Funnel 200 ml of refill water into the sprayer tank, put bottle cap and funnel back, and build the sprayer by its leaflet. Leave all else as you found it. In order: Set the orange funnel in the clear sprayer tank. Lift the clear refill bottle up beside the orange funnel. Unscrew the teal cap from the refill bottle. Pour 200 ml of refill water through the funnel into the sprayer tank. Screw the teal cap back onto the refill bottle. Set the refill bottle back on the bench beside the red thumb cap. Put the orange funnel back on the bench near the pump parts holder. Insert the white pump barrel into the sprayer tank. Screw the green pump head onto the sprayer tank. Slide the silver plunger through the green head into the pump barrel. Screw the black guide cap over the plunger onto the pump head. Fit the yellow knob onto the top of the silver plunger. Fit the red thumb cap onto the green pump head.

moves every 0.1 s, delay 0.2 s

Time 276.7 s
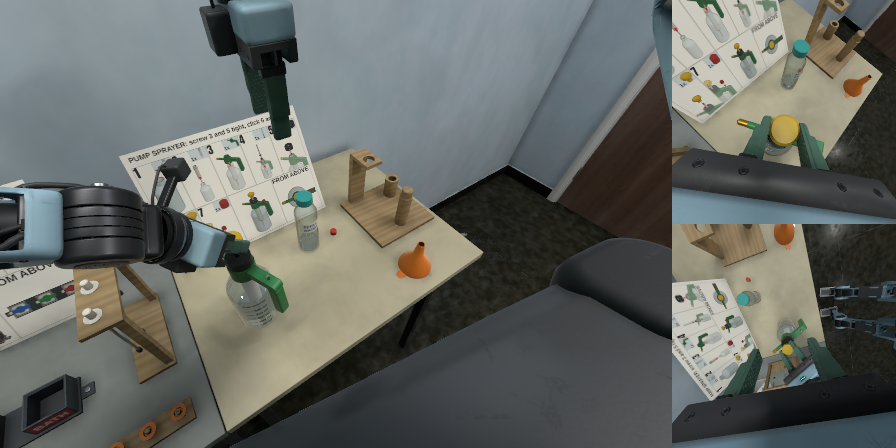C547 R479548336501600499550499413064e552491313 L459596327527579555590500456036e393513253 E476547

hold
hold
hold
hold
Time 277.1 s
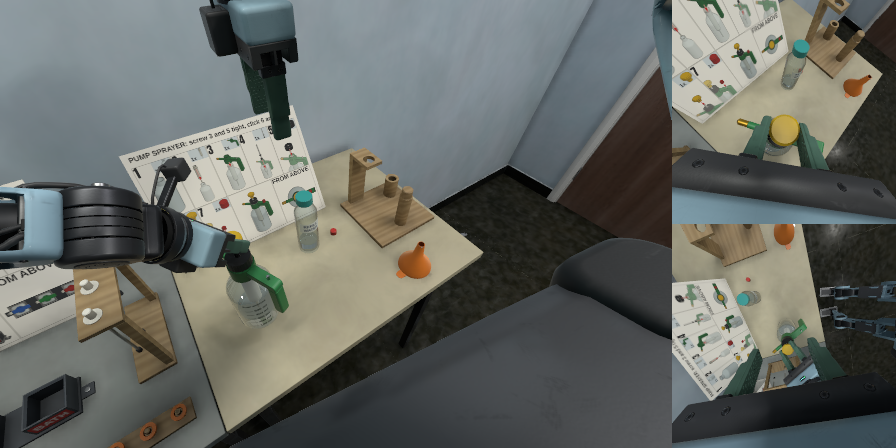C547 R479548336501600499550499413064e552491313 L459596327527579555590500456036e393513253 E476547

hold
hold
hold
hold
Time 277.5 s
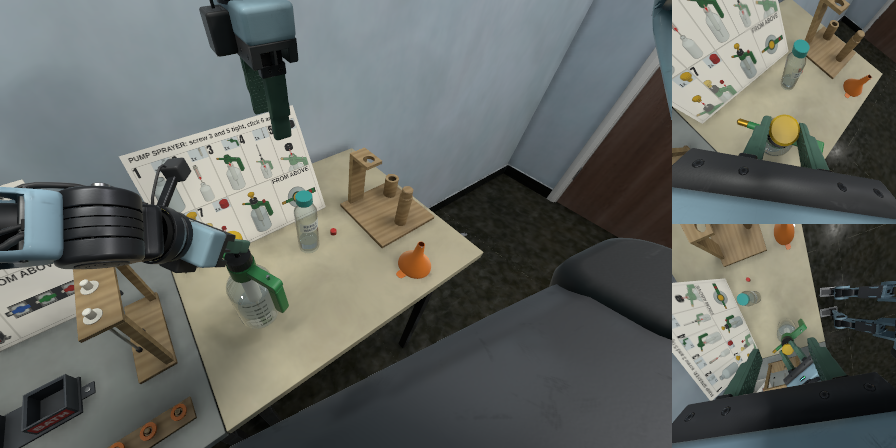C547 R479548336501600499550499413064e552491313 L459596327527579555590500456036e393513253 E476547

hold
hold
hold
R505509503501493499497 L500502500
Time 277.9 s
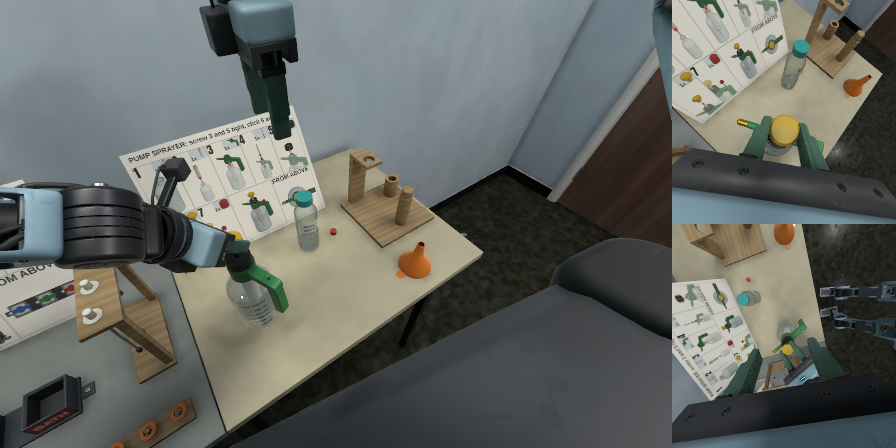C547 R479548336501600499550499413064e552491313 L459596327527579555590500456036e393513253 E476547

R512519505502484497489 L500504500500500500522
R519530509503476495500
R524537511505469495493 L499499500
R526542513506466495500 L497491494
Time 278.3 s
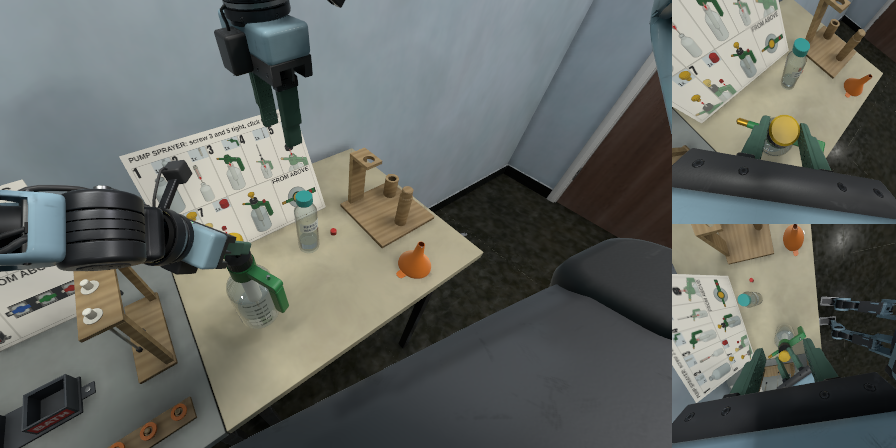C547 R484556338505600503568499426053e555494315 L459597327527579555590500456053e393514253 E476547

R526544514507465495494e522515510 L494481488
R523546517507464496500e522517510 L489468488e489481476
R520548520507464497497e522521511 L483459489e484483470
R516551524508465499500e521525512 L472461491500499499500e480487464
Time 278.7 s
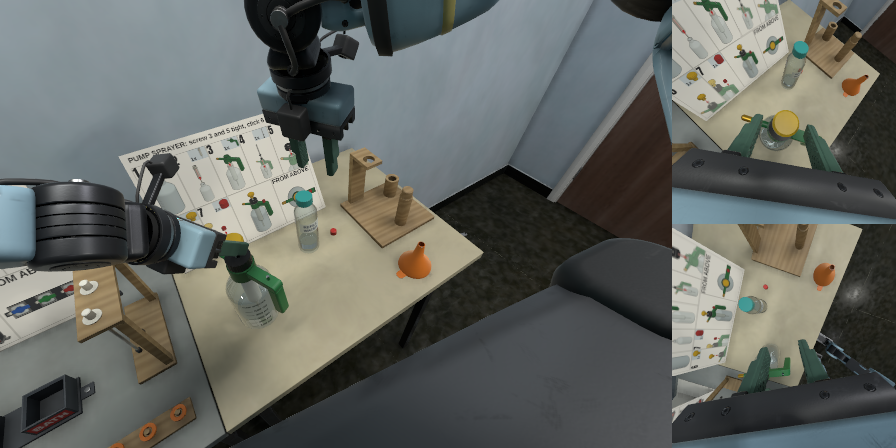C547 R497577346505598518597499478037e565501320 L455586323527579555590500455058e389508248 E476547

R513552527508466500500e521533513 L461470491e473502462
R509553529507468500500e522546516 L455485490500500500500e469516463
R506552531506471501500e520547513 L454495491e474517466
R504552533506472503500e514541509 L463500493500499500500
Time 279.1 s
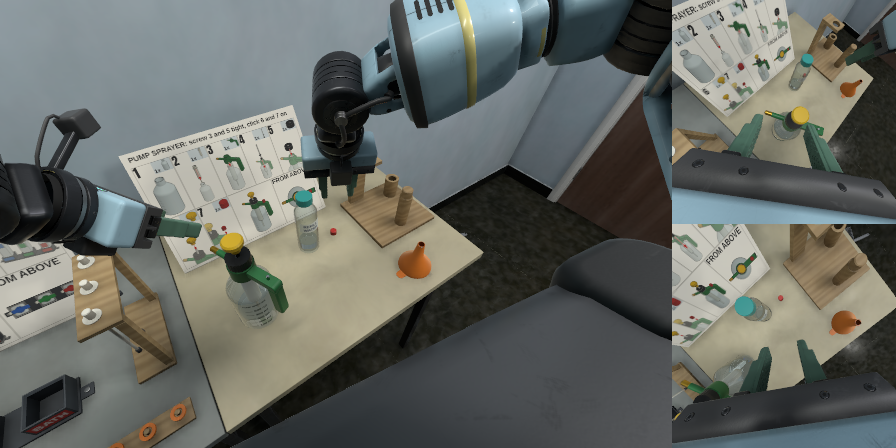C547 R501598356495596527597499524037e574516327 L440576319527579555590500457058e379509230 E476547

R503552533506472503500e512544507 L475501495
R503551532505473504500 L488500497
R503552532504473504500
R500550530504475504500
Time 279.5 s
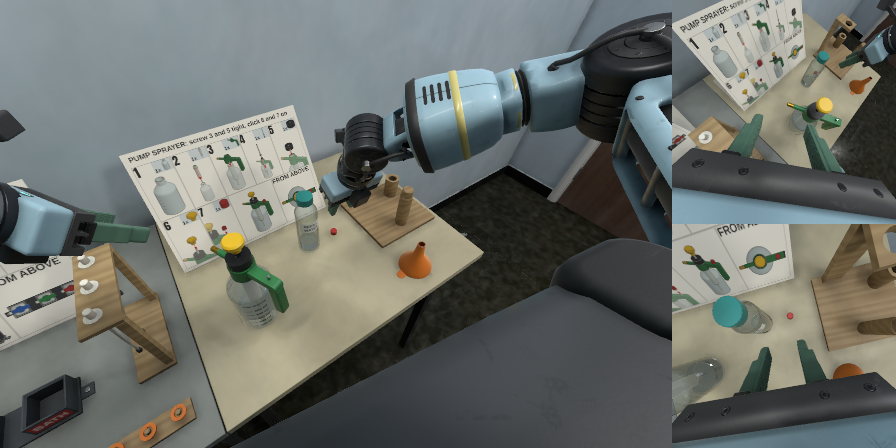C547 R504621370478593529579500561037e580535330 L429575318527579555590500457058e373512224 E476547

R497547526504480504500
R494536518502488503500
R493524511
R494512505 L500500500
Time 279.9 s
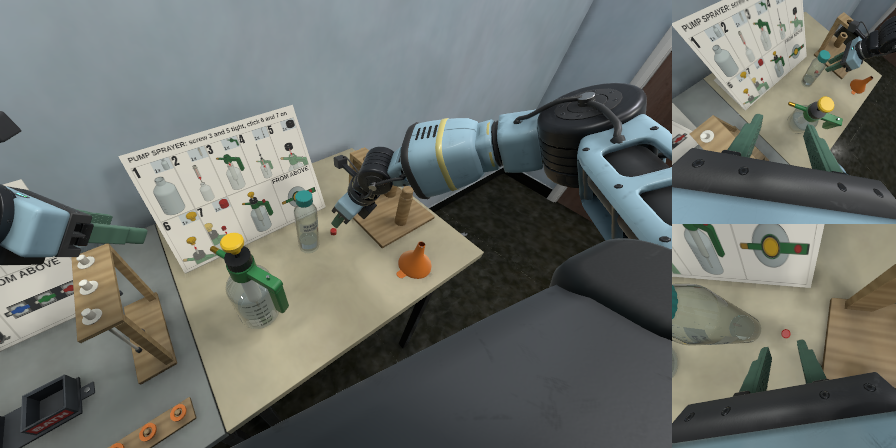C547 R503641380465591525557500582037e576550331 L429575318527579555590500457058e373512224 E476547

hold
hold
hold
hold
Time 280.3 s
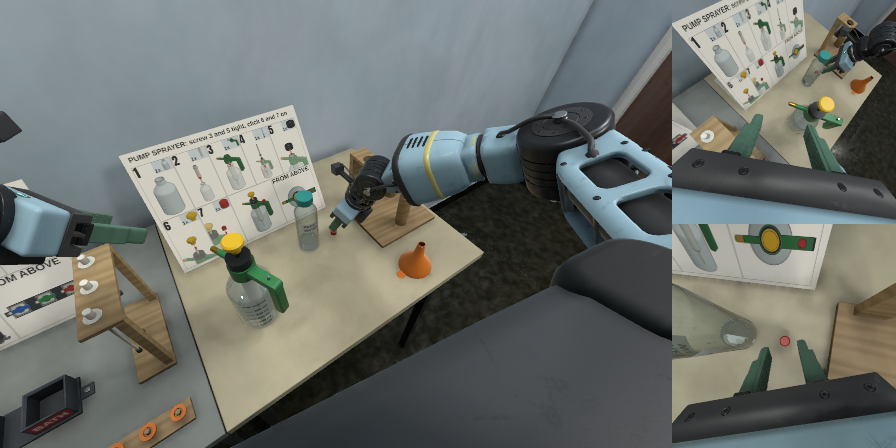C547 R502644382465590525557500582037e574553331 L429575318527579555590500457058e373512224 E476547

hold
hold
hold
hold
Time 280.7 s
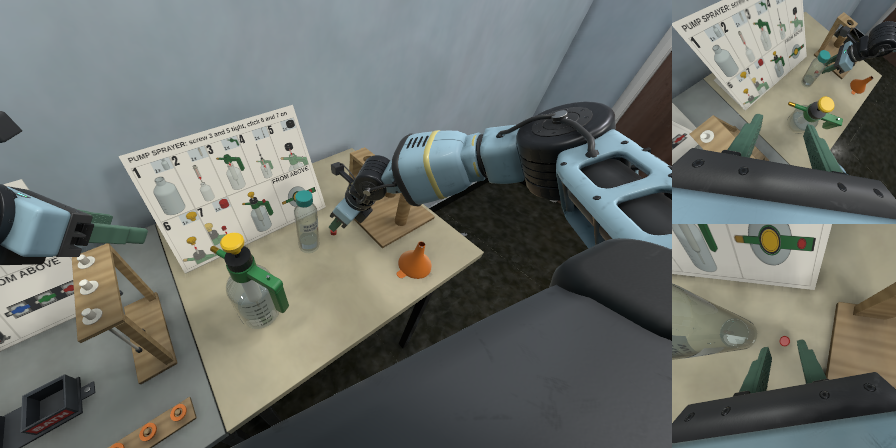C547 R502644382465590525557500582037e574553331 L429575318527579555590500457058e373512224 E476547

hold
hold
hold
hold
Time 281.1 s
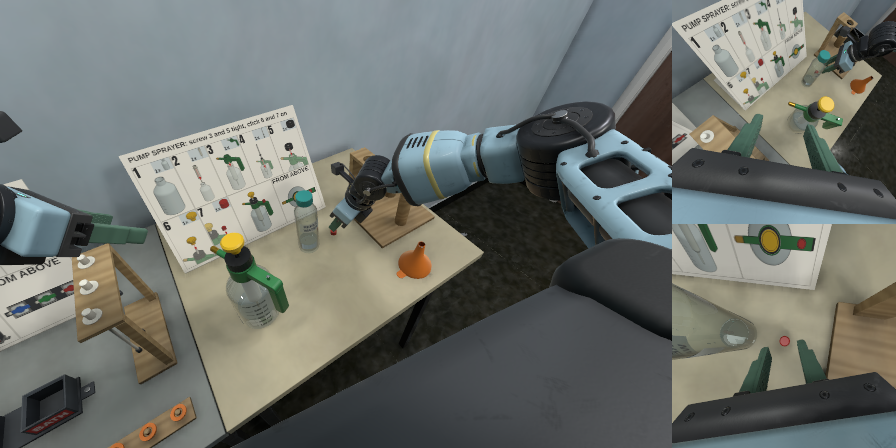C547 R502644382465590525557500582037e574553331 L429575318527579555590500457058e373512224 E476547

hold
hold
hold
hold
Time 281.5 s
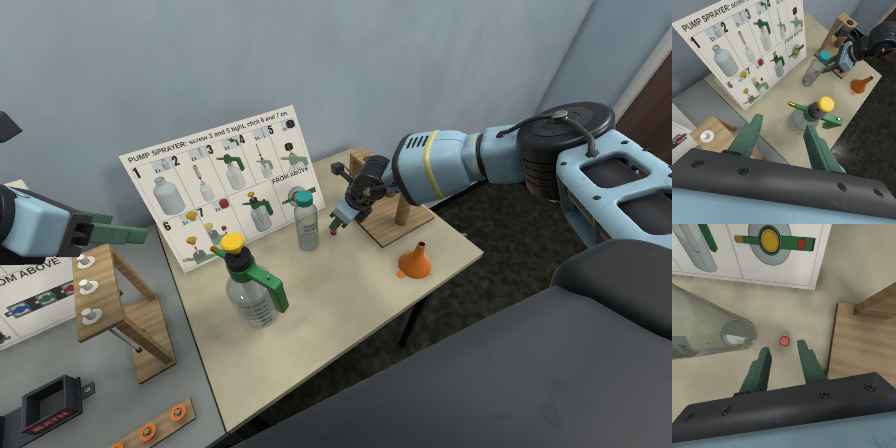C547 R502644382465590525557500582037e574553331 L429575318527579555590500457058e373512224 E476547

hold
hold
hold
hold
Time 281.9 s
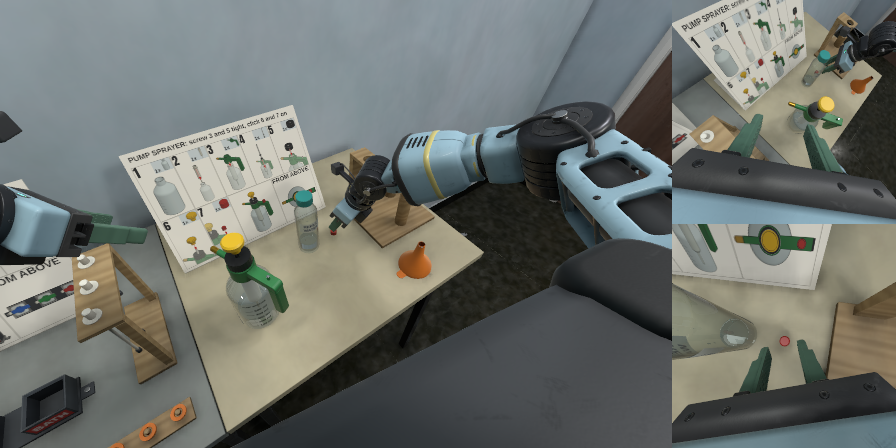C547 R501644382465590525557500582037e574553331 L429575318527579555590500457058e373512224 E476547

hold
hold
hold
hold
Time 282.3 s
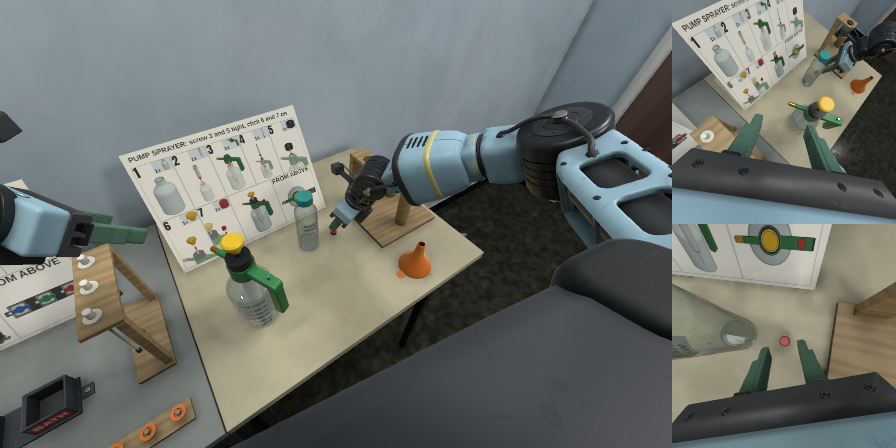C547 R501644382465590525557500582037e574553331 L429575318527579555590500457058e373512224 E476547

hold
hold
hold
hold
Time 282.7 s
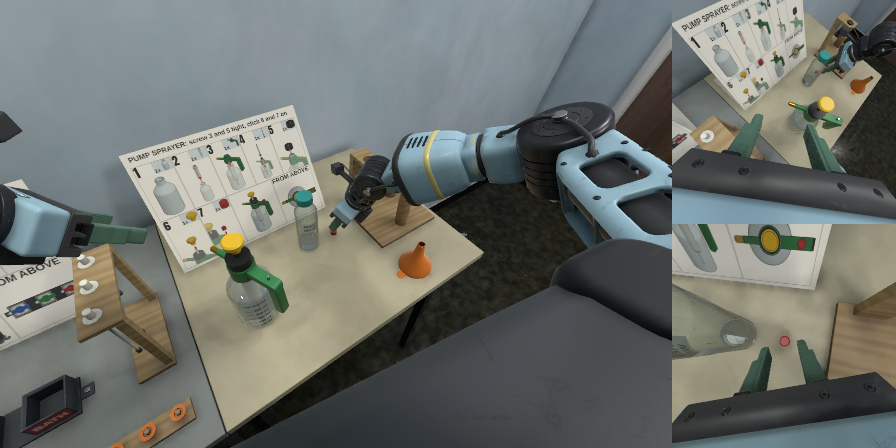C547 R501644382465590525557500582037e574553331 L429575318527579555590500457058e373512224 E476547

hold
R496511503
R493521506
R491524506
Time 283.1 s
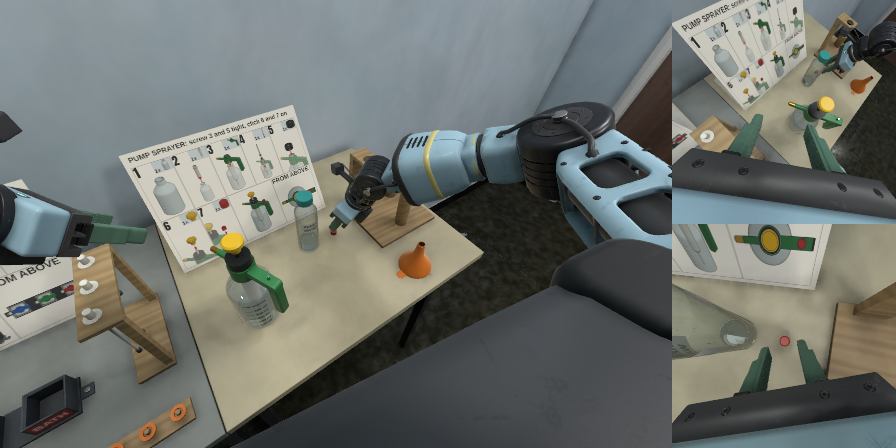C547 R501646382465590525557500582037e572554331 L429575318527579555590500457058e373512224 E476547

R492520506
R495512503
hold
hold
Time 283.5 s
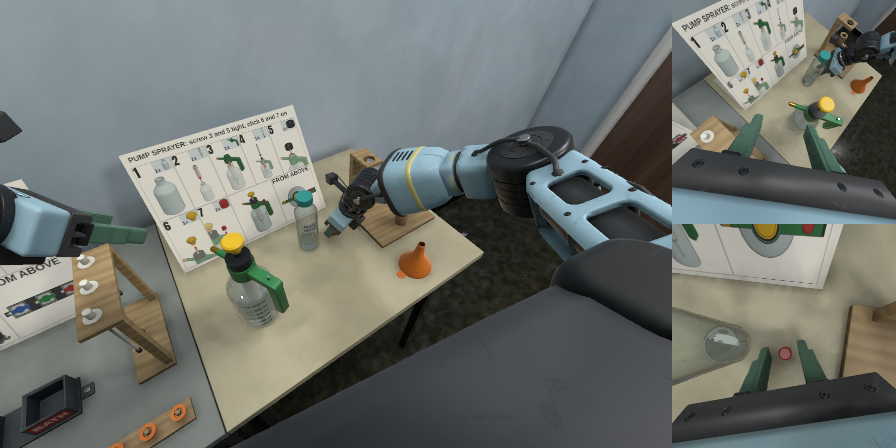C547 R498654384465590525557500582037e566561330 L429575318527579555590500457058e373512224 E476547

R500500500500500500463
hold
hold
hold
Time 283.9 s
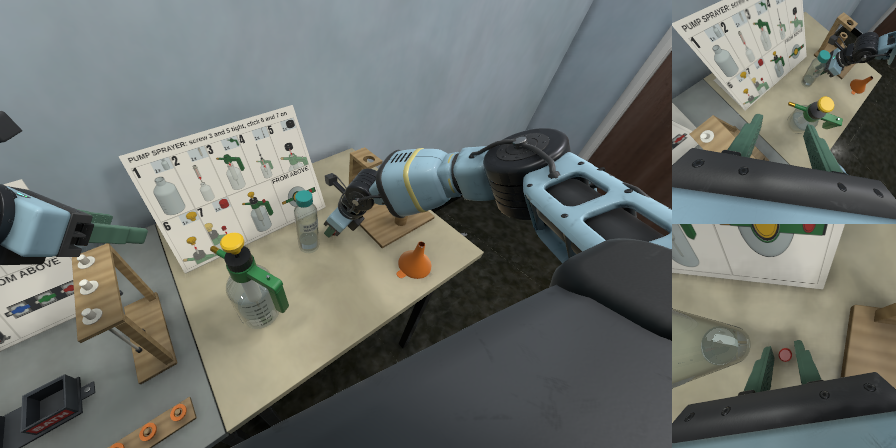C547 R498654384465590525557500582017e566561330 L429575318527579555590500457058e373512224 E476547

hold
hold
hold
hold
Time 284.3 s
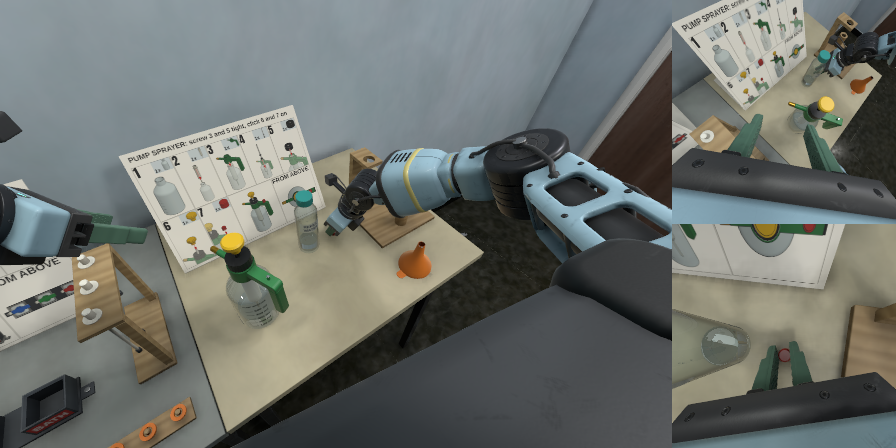C547 R498654384465590525557500582017e566561330 L429575318527579555590500457058e373512224 E476547

hold
hold
hold
hold
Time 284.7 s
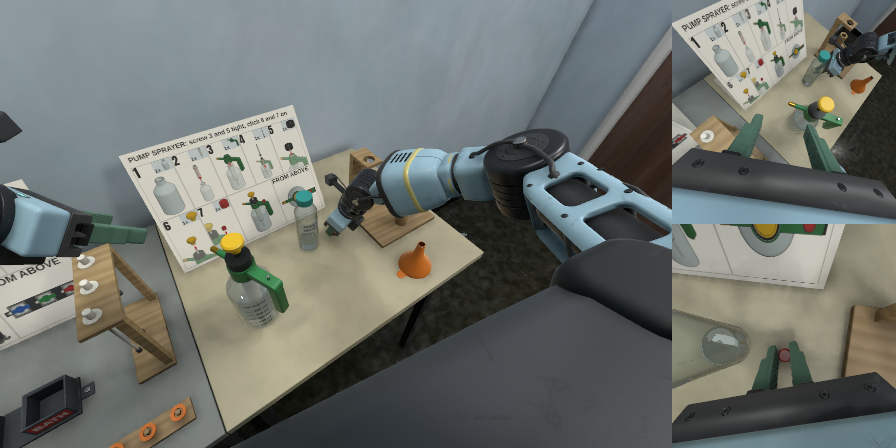C547 R498654384465590525557500582017e566561330 L429575318527579555590500457058e373512224 E476547

hold
hold
hold
hold
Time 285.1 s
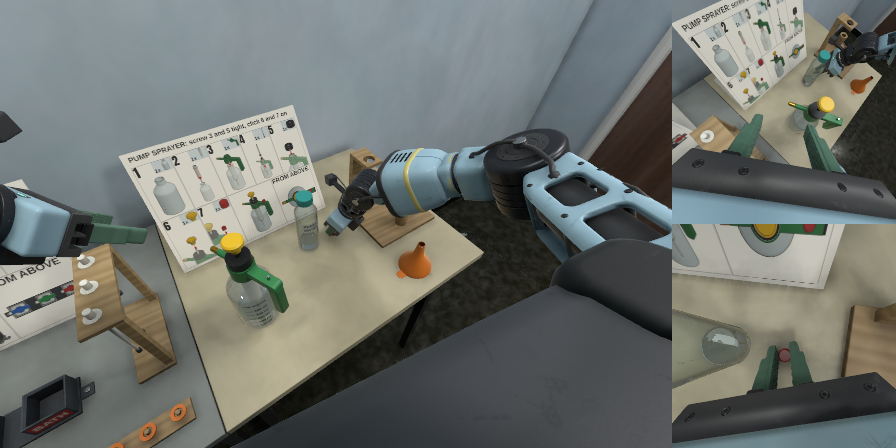C547 R498654384465590525557500582017e566561330 L429575318527579555590500457058e373512224 E476547

hold
hold
hold
hold
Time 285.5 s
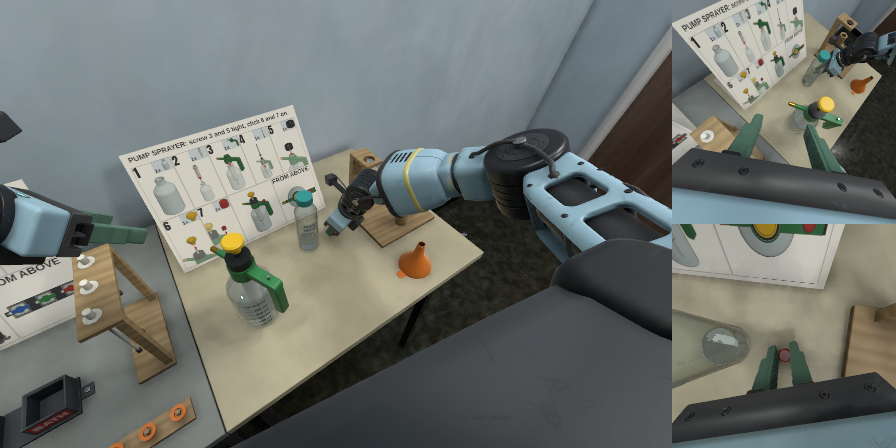C547 R498654384465590525557500582017e566561330 L429575318527579555590500457058e373512224 E476547

hold
hold
hold
hold
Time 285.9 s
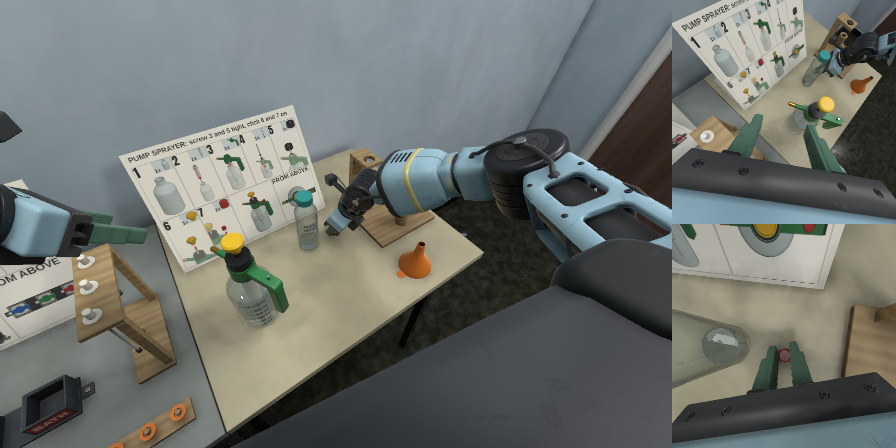C547 R498654384465590525557500582017e566561330 L429575318527579555590500457058e373512224 E476547

hold
hold
hold
hold
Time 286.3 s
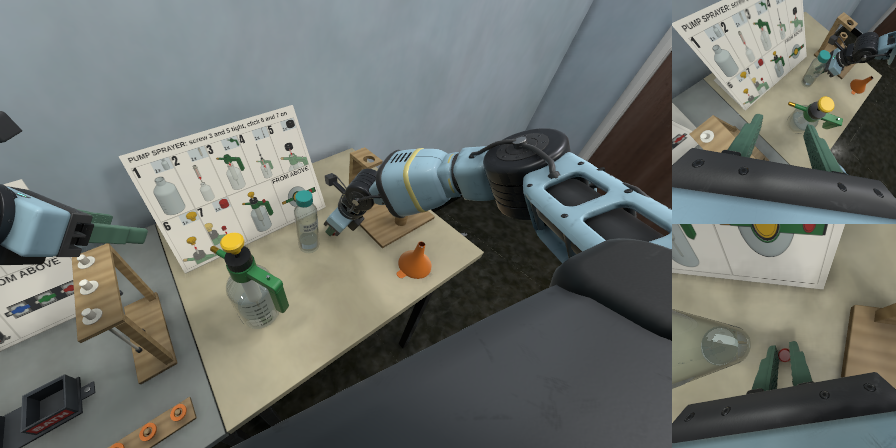C547 R498654384465590525557500582017e566561330 L429575318527579555590500457058e373512224 E476547

hold
R500498500
R500488500e503489502
R500477497e508479503
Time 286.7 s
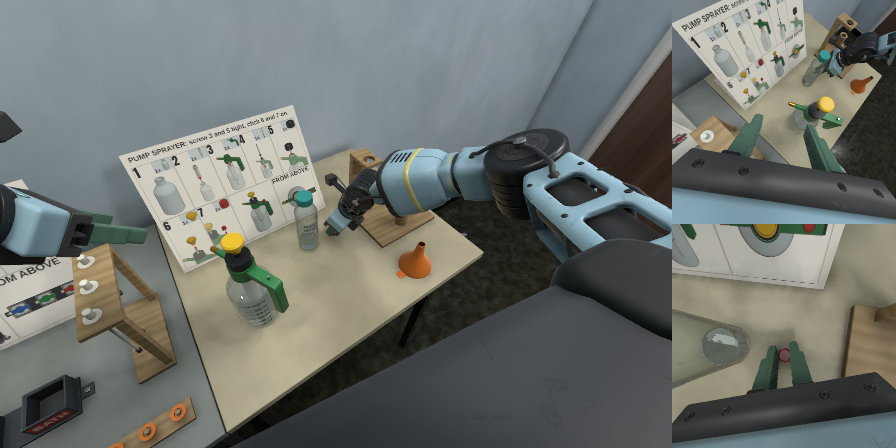C547 R498654384465590525557500582017e566561330 L429575318527579555590500457058e373512224 E476547

R499468484
R499464469
R498463459500501500500
R498466453
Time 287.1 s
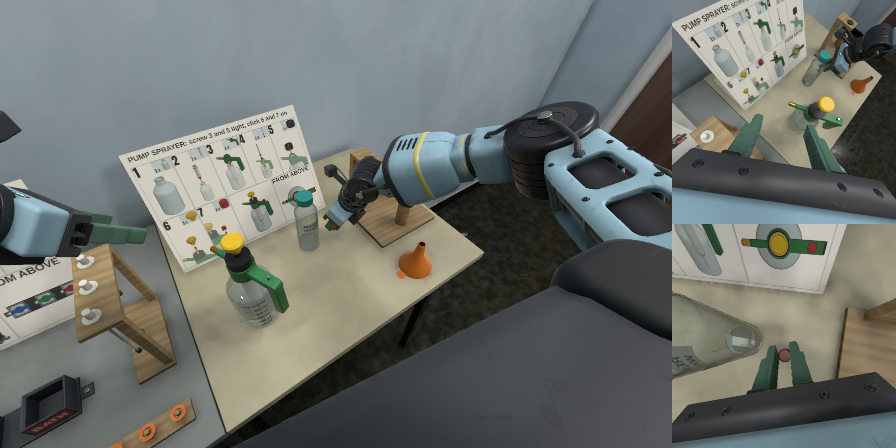C547 R497641377465590525557500582017e573549331 L429575318527579555590500457058e373512224 E476547

R497467451
R497466450
R496466450e513480495
R493467451500501500500e504480497
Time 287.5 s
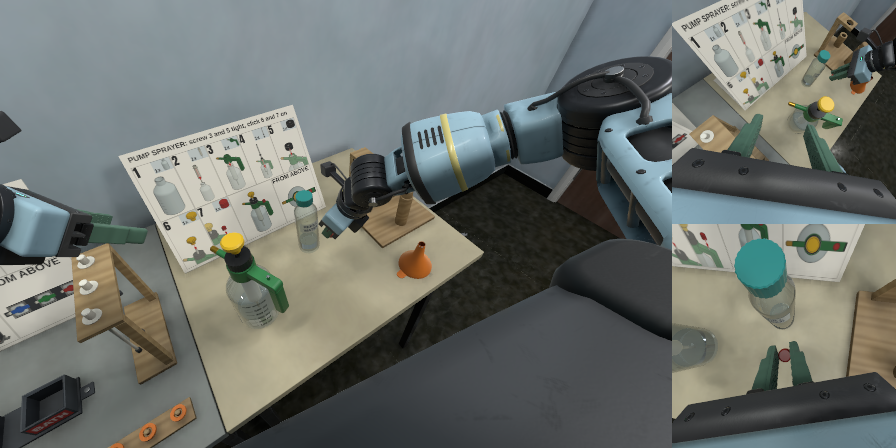C547 R496625356465590526558500581017e581538330 L429575318527579555590500457058e373512224 E476547

R487468452
R482470452
R474470454e474484503
R469474456499501500500e462483503
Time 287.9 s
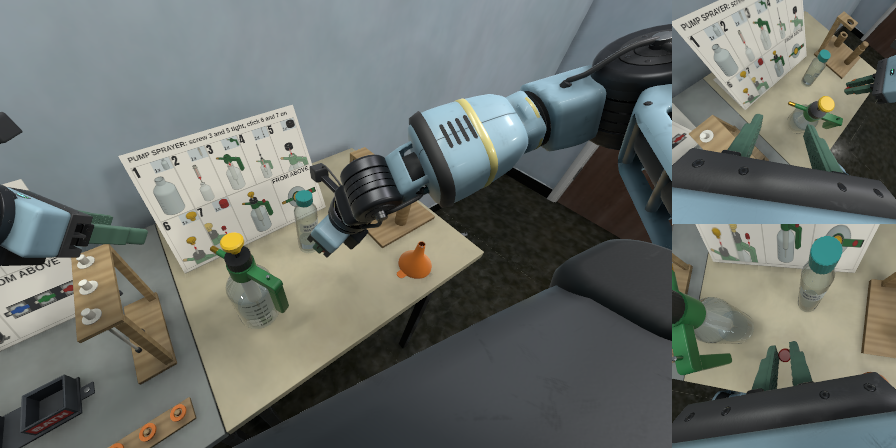C547 R490609333465590526559499581017e580530329 L429575318527579555590500457058e373512224 E476547

R466477458e457483502
R468480463500501500500e458486500
R479493475e470495500
R490503488e483502500
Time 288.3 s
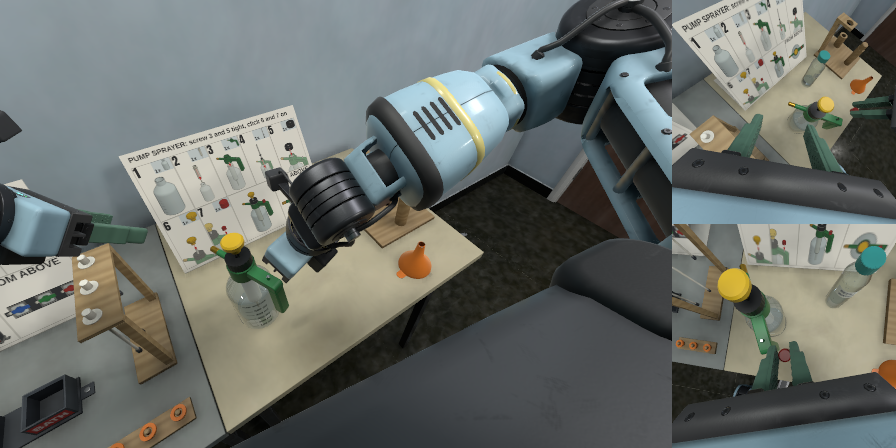C547 R476600316466590527560499580017e563524330 L429575318527579555590500457058e373512224 E476547

R497506496e494504501
hold
hold
hold
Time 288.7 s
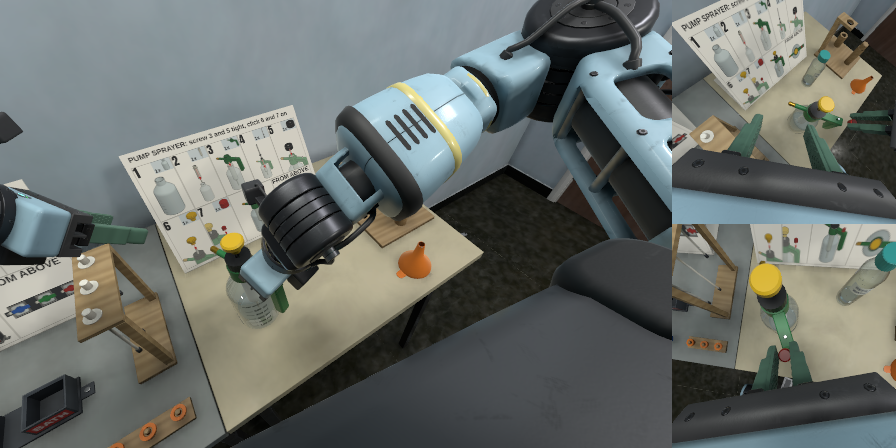C547 R474601314466590526560500580017e558524330 L429575318527579555590500457058e373512224 E476547

hold
hold
hold
hold
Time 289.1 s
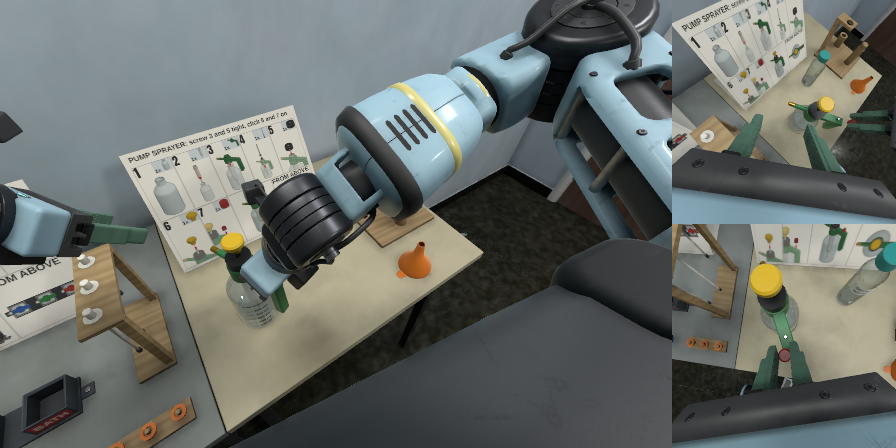C547 R474602313465590526559500581017e558525330 L429576316526579556590500457058e373513222 E476547

hold
hold
hold
hold
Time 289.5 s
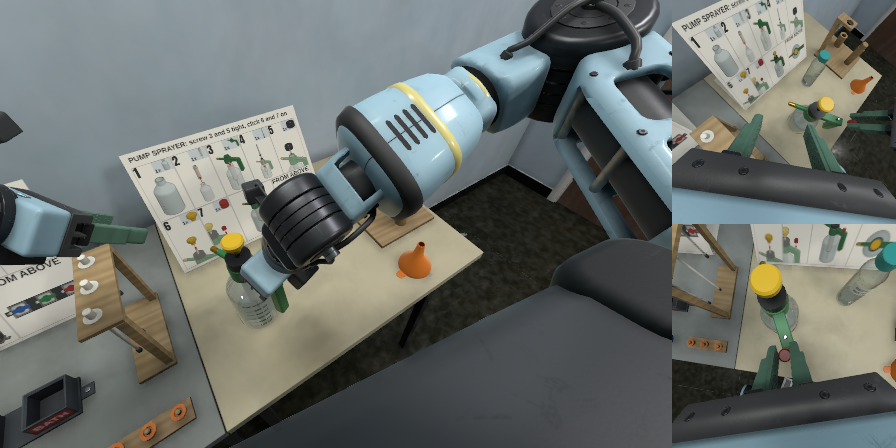C547 R474602313465590526559500581017e558525330 L429576316526579556591500457058e373513222 E476547

hold
hold
hold
hold
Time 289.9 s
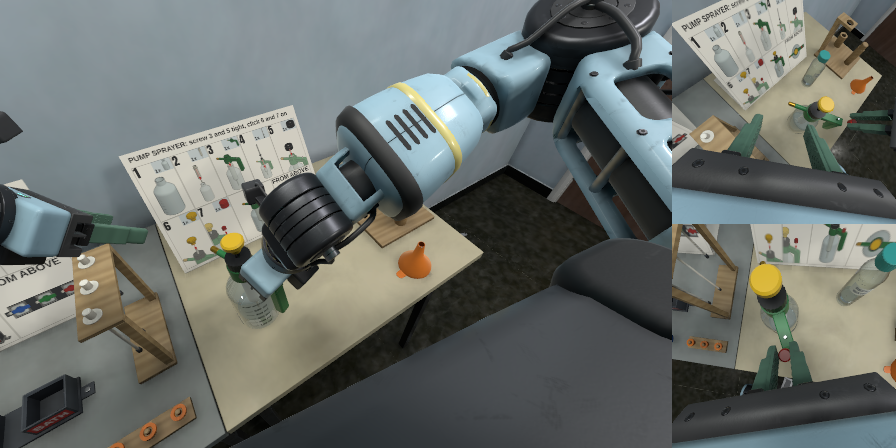C547 R474602313465590526559500581017e558525330 L429576316526579556591500457058e373513222 E476547

hold
hold
hold
hold
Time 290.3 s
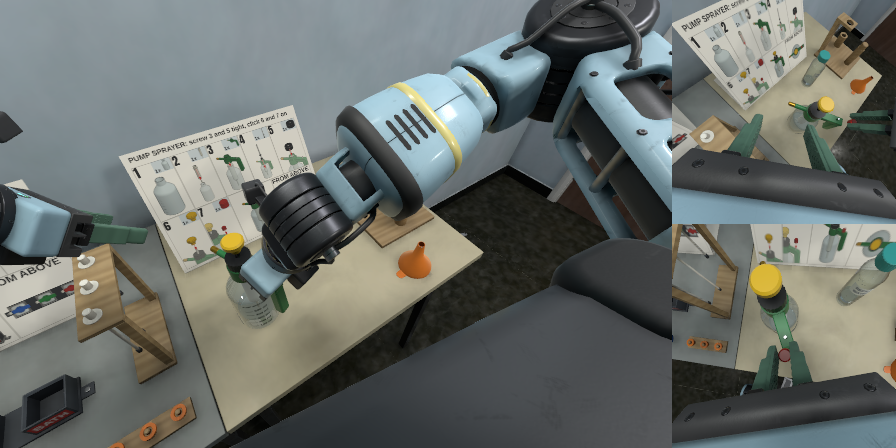C547 R474601314466590526560500580017e558524330 L429575318527579555590500457058e373512224 E476547

hold
hold
hold
hold
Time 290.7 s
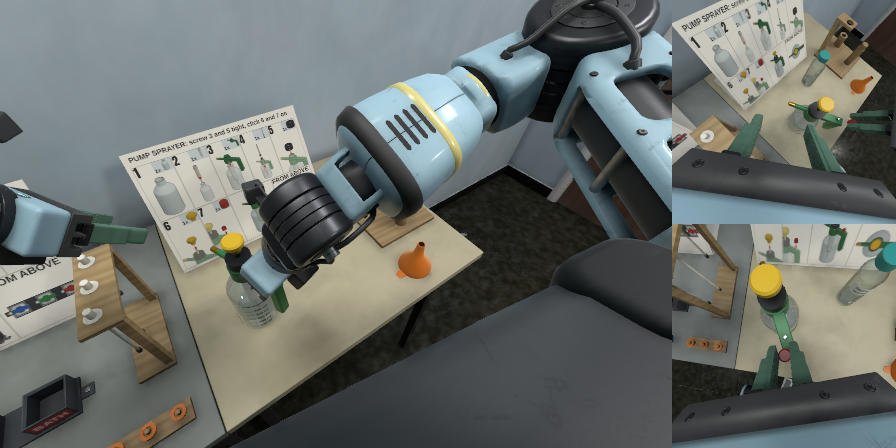C547 R474601314466590526560500580017e558524330 L429575318527579555590500457058e373512224 E476547

hold
hold
hold
hold
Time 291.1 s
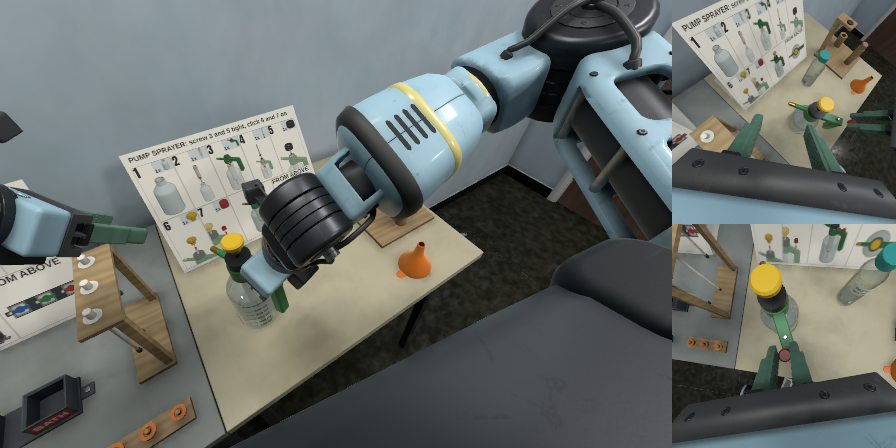C547 R474601314466590526560500580017e558524330 L429575318527579555590500457058e373512224 E476547

hold
hold
hold
hold
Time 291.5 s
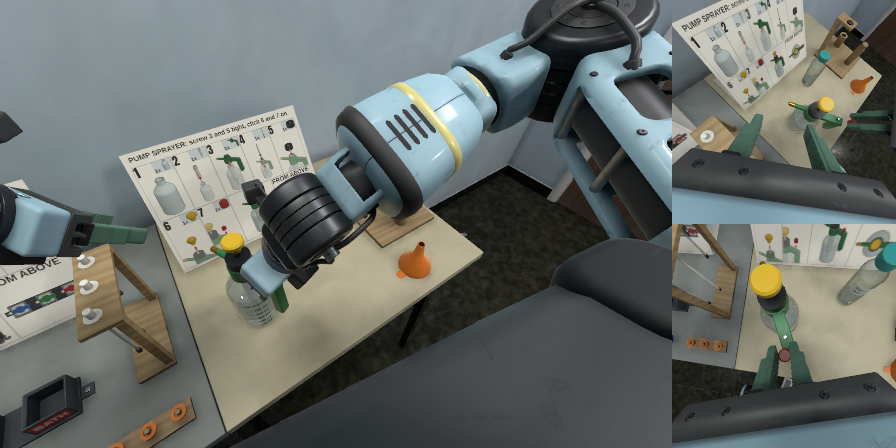C547 R474601314466590526560500580017e558524330 L429575318527579555590500457058e373512224 E476547

hold
hold
hold
hold
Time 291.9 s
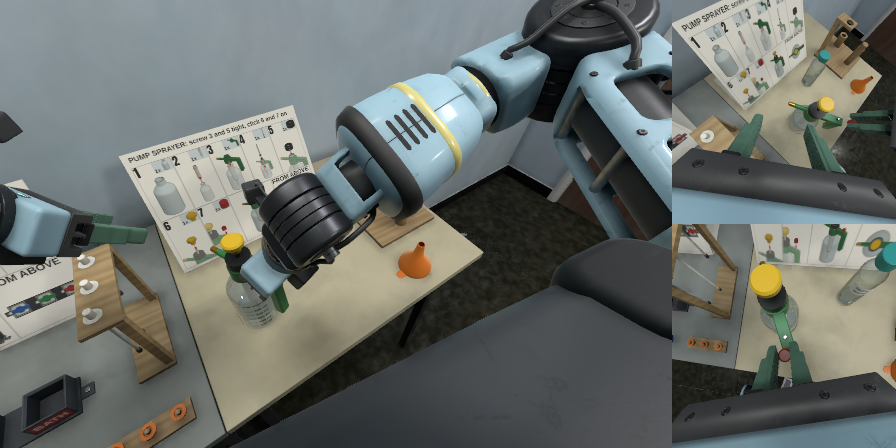C547 R474601314466590526560500580017e558524330 L429575318527579555590500457058e373512224 E476547

hold
hold
hold
hold
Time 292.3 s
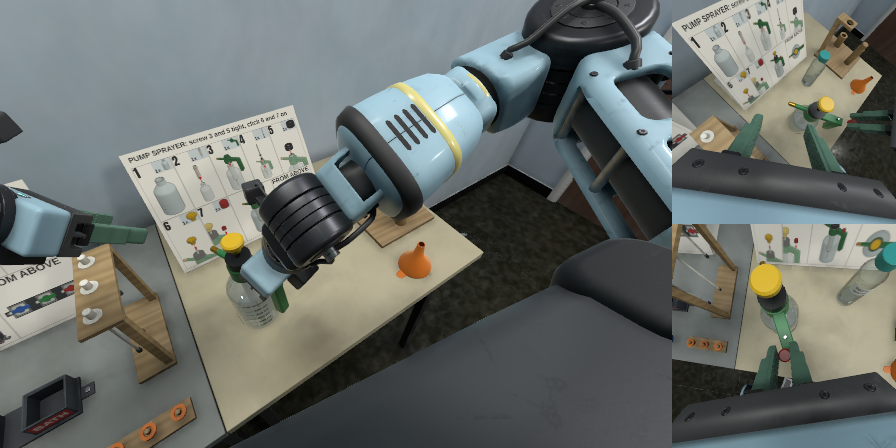C547 R474601314466590526560500580017e558524330 L429575318527579555590500457058e373512224 E476547

hold
hold
hold
hold
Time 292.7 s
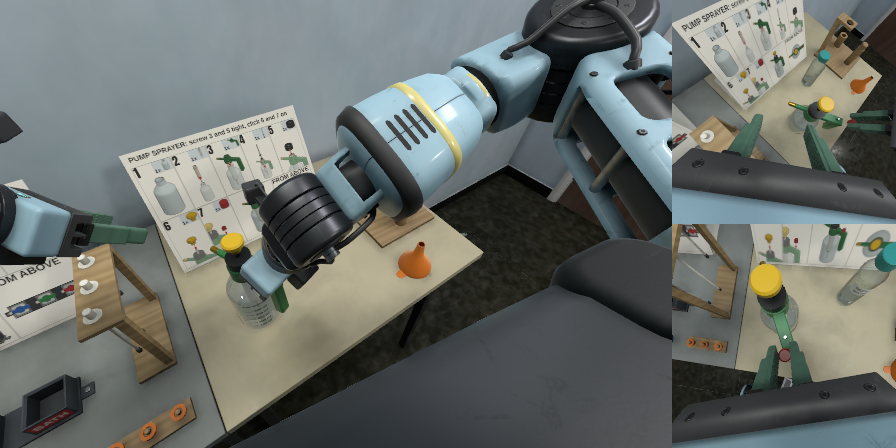C547 R474601314466590526560500580017e558524330 L429575318527579555590500457058e373512224 E476547

hold
hold
hold
hold
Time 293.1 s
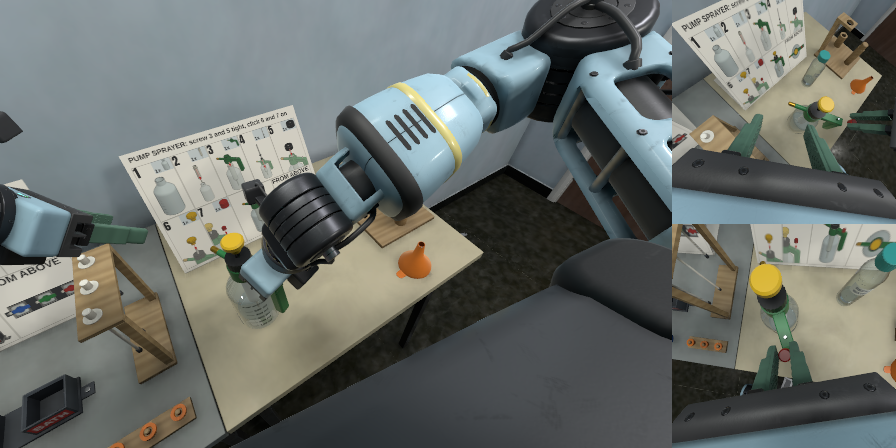C547 R474601314466590526560500580017e558524330 L429575318527579555590500457058e373512224 E476547

hold
hold
hold
hold
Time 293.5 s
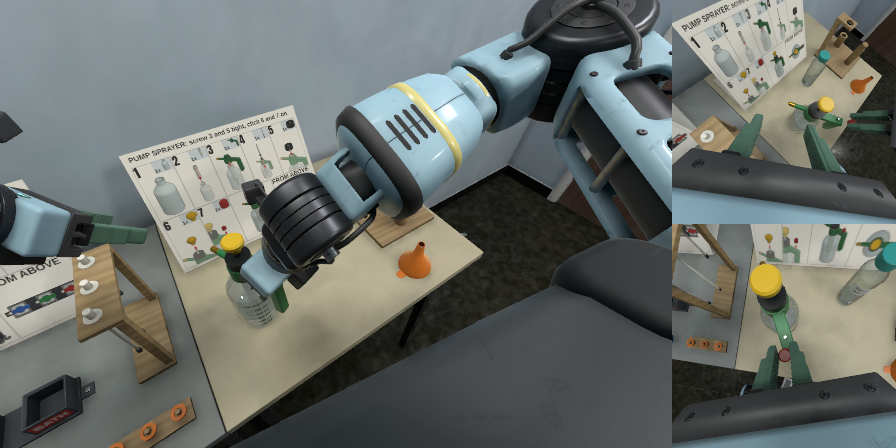C547 R474601314466590526560500580017e558524330 L429575318527579555590500457058e373512224 E476547

hold
hold
hold
hold
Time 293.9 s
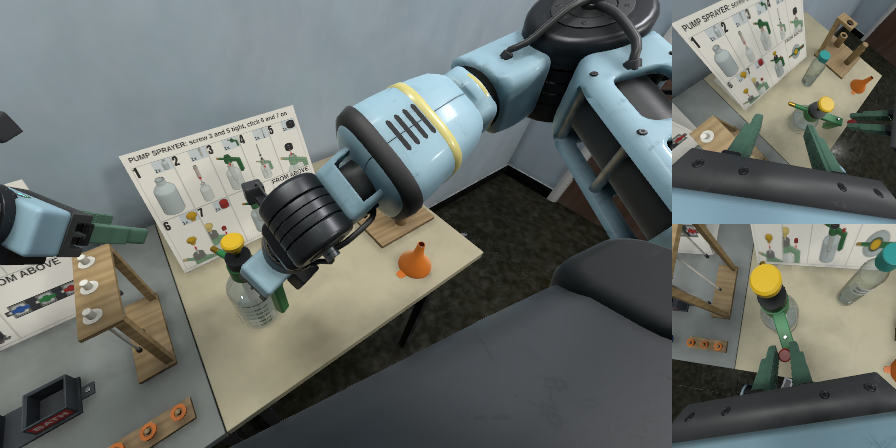C547 R474601314466590526560500580017e558524330 L429575318527579555590500457058e373512224 E476547

hold
hold
hold
hold
